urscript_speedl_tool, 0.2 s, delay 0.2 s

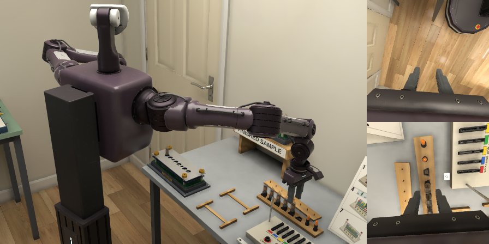R 422 850 1166, 0 100 0, -82 0 -57, 34. L -306 778 1732, 0 100 0, -63 0 -78, 36. Base. Camera 1741, 0 42 91, 100 -1 0

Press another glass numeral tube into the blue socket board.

speedl(in_tool([-0.001, -0.001, 0.069, 0.00, 0.00, 0.00]), a=5) # right
rq_move(177) # right
speedl(in_tool([0.000, 0.000, 0.000, 0.00, 0.00, 0.00]), a=5) # left
rq_move(173) # left
set_base([0.000, 0.000, 0.00])
